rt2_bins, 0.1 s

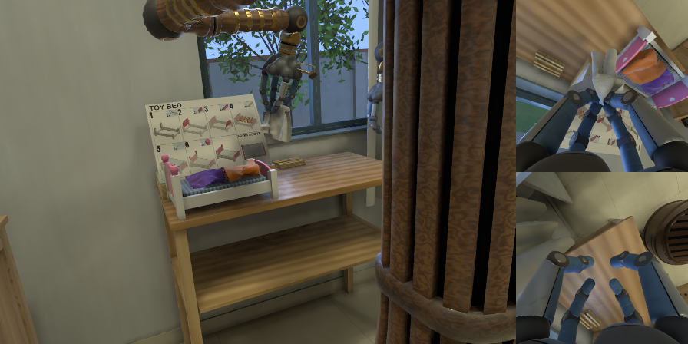R 636 -438 910, 0 0 -100, -25 97 0, 49, tips 0 -34 179, 34 0 178, 0 35 178, -34 0 178. L 675 11 1040, 28 20 -94, -95 17 -25, 6, tips 0 13 179, 14 -1 180, -1 -13 181, -15 0 181. Base. Camera -446 514 1144, 90 -34 -26, -37 -92 -8

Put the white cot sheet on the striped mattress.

0 128 128 128 128 128 128 192 128 128 128 128 128 128 128 128 128 128 128 128 127 136 128 129 129 136 255 128 128 128 128 128 128 128 128 128 128 128 128 128 128 128
